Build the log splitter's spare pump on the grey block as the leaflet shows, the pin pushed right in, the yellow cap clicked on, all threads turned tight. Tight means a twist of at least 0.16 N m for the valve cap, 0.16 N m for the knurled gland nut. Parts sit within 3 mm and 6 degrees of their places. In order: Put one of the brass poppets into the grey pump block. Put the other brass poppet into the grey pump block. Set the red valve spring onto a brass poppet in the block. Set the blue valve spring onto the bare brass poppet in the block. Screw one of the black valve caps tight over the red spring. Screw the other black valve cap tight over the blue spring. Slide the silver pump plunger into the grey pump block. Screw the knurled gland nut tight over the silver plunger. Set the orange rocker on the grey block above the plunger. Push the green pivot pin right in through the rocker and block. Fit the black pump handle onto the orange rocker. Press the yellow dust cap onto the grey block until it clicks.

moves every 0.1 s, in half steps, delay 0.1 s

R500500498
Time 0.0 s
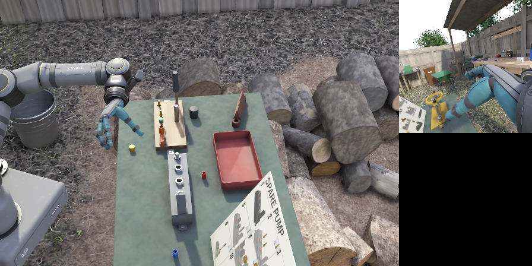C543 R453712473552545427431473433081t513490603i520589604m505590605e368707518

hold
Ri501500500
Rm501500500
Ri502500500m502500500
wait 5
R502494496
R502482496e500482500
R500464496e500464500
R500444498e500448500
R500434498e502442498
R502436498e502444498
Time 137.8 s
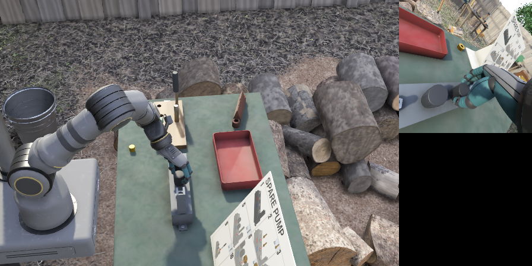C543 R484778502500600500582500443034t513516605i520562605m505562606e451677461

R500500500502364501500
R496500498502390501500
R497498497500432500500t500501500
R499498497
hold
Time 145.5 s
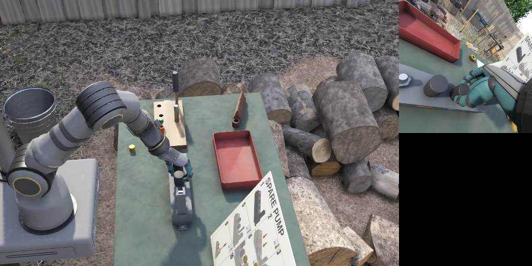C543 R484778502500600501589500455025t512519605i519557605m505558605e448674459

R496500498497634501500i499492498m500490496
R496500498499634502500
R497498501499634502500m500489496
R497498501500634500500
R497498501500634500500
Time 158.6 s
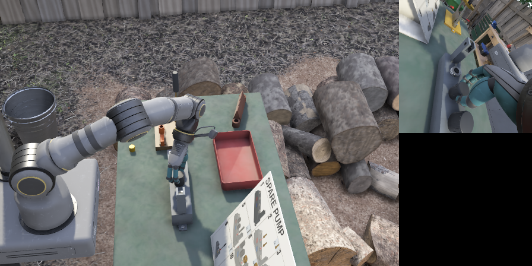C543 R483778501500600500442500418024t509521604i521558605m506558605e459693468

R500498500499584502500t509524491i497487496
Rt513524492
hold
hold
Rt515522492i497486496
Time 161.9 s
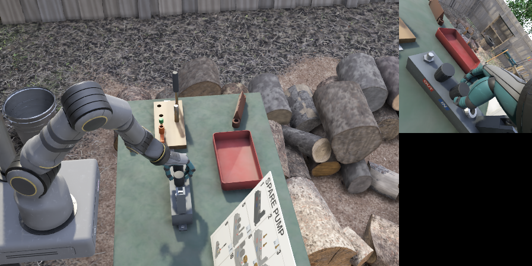C543 R483778502500600500597500525033t512517604i520563606m505562605e441667450

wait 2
R501498498
Ri500498500m500499500
Rt500505500i500494500m500495500
R501500498500502500500i500494500
R501500498500504500500i500494500m500495500
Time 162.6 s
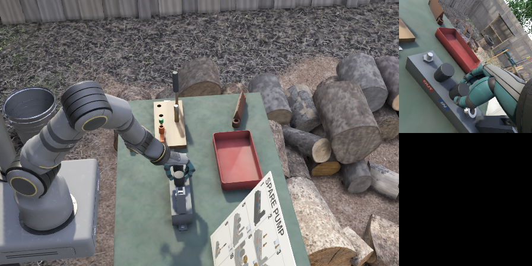C543 R483778502500600500597500524028t512519604i520559606m505560605e441667451

R501500498500506500500t501506499i499496499m500497499
R500500500500508500500t502516496i498491497m500493497
R498500499500514500500t503526491i498487496m499488495
R501500498500544500500t503527490i498486495m499487495e513510516
R501498498500582500500t504527490i498485495m500486495
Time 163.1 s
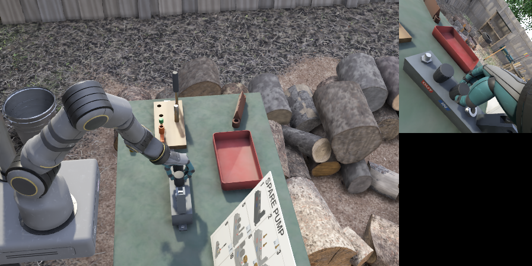C543 R483778502500600500598500518024t511521604i521557605m505558605e441668451

R501498498500616500500
R499500497499632502500t508527490i497486496
R497500497497638501500t512528490i497488496e546554554
R495500496497640501500t517527491m498485494
R495500496497642501500t518527490
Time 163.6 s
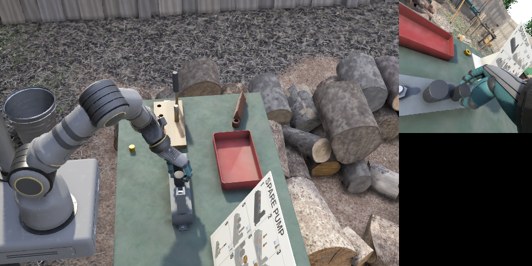C543 R484778502501600501580500440021t502522603i521554605m507558605e448674461

R494498498499642502500t520526490
R497498501499642502500t521524491i496486496
R504498506500640500500t521521492i496485495m498489495
R509496508500640500500t511516495i498487496m499493497
R515496506501640498500t510511497i498488497m500498499
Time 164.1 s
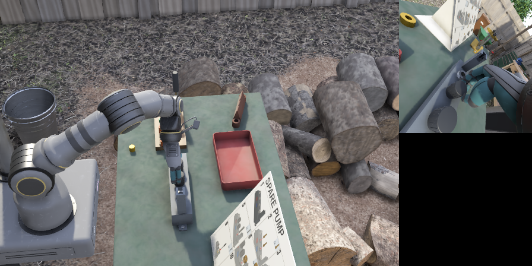C543 R481779501500600499492499400007t504532600i520556605m505548602e455687468

R516496503501640498500t510509498i498486497m500498501
R515496500501640498500t512504500i498488497m500498500e525536463
R515496500500610500500t511499502i499490498m500499501e521530461
R516498498502566501500t511494504i499493498m500501501
Rt511491505i498495499m500502502
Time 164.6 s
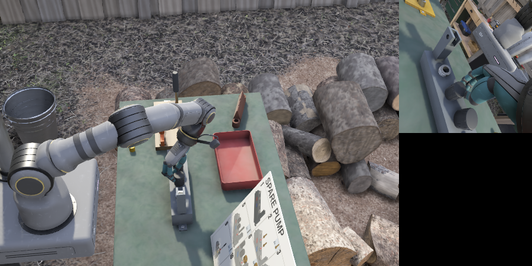C543 R481778502500600499416499445000t502540598i521554606m505549603e460695465

Rt510488505i499496499m500502501
Rt510487505m500502500
Rt509486505i499496499m500502500
R503500499500500500500i499496499
hold
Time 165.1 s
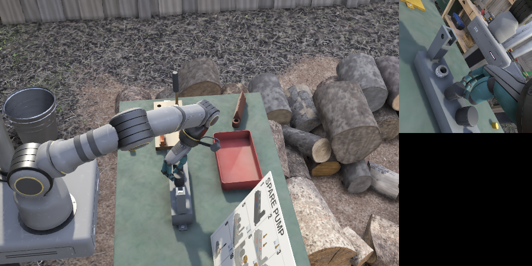C543 R481778502499600500413499451001t504539599i520554606m505552604e461696463

hold
Rt507490504i500496499m500499500
hold
R503500499500500500500
hold
hold
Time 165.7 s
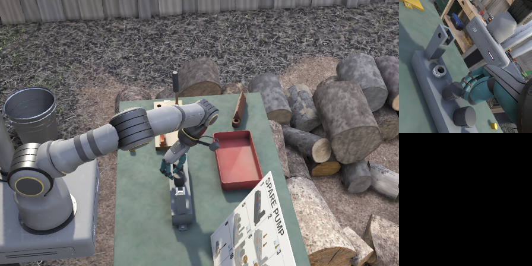C543 R480777503497600500413498451003t508536601i520551605m505551604e461696463

hold
Rm500499500
R501500498500500500500
hold
Ri500502500m500501500
hold
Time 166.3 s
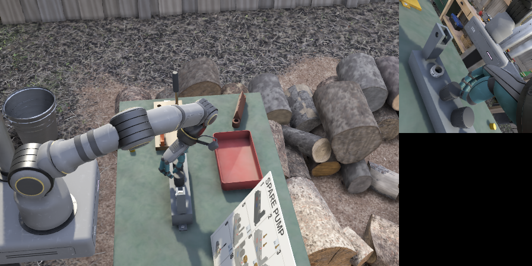C543 R479777503496600499413497452004t511534602i520549605m505550604e461696464

hold
R509502495t502495502
R519506491502496494500t502493502i500502500m500502500
R530508486501486492500t502489503i500506501m500506501
R530508485503448493500t503484503i500509501m500509501
R524508489502408494500t504481503i500509500m500509500
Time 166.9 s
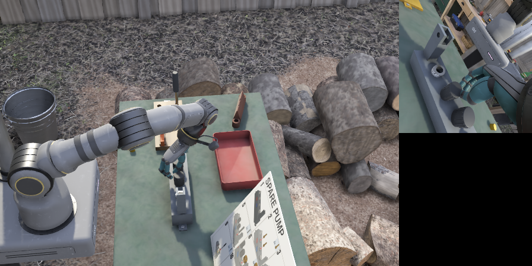C543 R480777503497600500414498449005t508536601i520553605m505554605e461696464

R519506491502376496500t505477504
R512504492501362498500t510484502
R503500497501358498500t506492501
R501498498501358498500t502500500
R501498498501358498500t499504500
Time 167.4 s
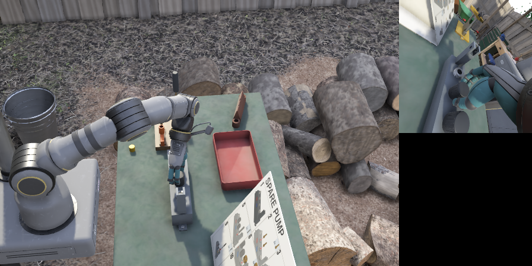C543 R483778501500600500476500403038t513512605i520562605m505562605e458691468

R501498498500358500500
R501498498500358500500t499503500
R498498499500358500500
R499498497502360501500e459440443
R499500497502360501500
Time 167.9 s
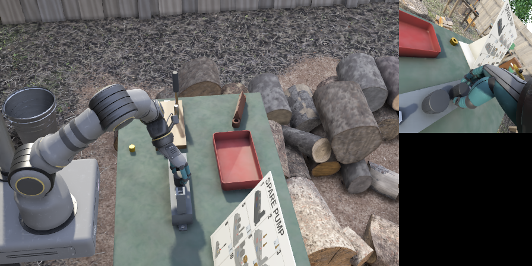C543 R484778502500600500571500429034t513516605i520562605m505562605e451678462

R501500498502360501500
R498498499500366500500
R497498497500404500500
R497500497500448500500
R501500498
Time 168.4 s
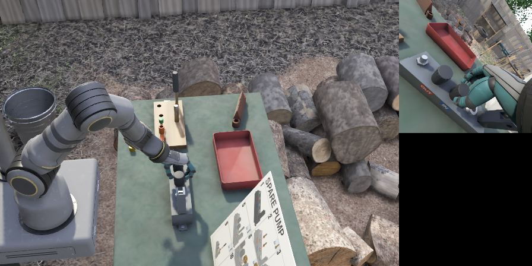C543 R483778502500600499599500517034t513516605i520562605m505563605e442668451

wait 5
R503500499
hold
hold
hold
Rt500503500i500498500m500498500
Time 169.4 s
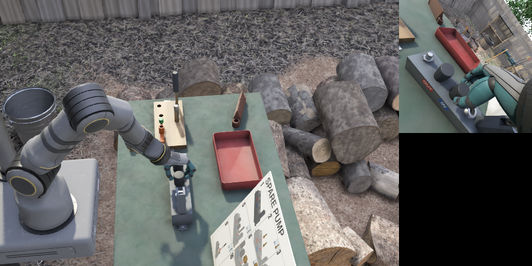C543 R483778502500600500597500524034t513516605i520562605m505563605e442668450

R500498500500502500500t500505500i500495500m500493500
R500498500500504500500t500505500m500491500e502504494
R500498500500506500500t500500499i500495500m500496500e503504497
R501500498500510500500t500499500i500495500m500501500
R500500500502520501500t501507499i499498500m500497499
R500500500502554501500t502518496i499495498m500492497
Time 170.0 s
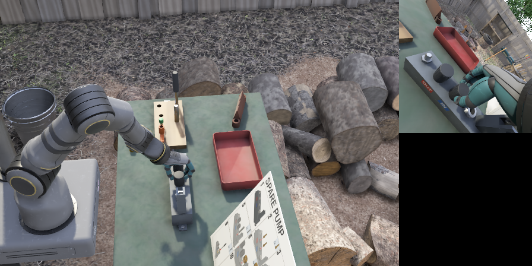C543 R484778502500600500598500521028t512517604i521558606m505558606e442669449

R501500498500594500500t502523493i498492497m500489496
R501500498498622499500t504523493i499491497m500489496e539538558
R501500498497636501500t507525492i498490497m499487495
R497500497497640501500t510527490m499485494
R497500497499640502500t513528490i498491497
